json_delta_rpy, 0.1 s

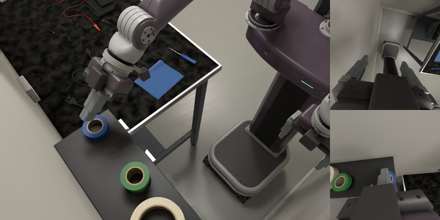R 746 -166 77, 76 5 -65, 7 -100 1, 0. L 395 189 -11, 0 0 -100, 0 -100 0, 94. Camera 790 185 606, -30 -41 -86, -77 64 -3

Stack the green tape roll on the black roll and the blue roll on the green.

{"right": {"position": {"x": 0.2, "y": 0.1, "z": -1.0}, "grip": 0.43}}
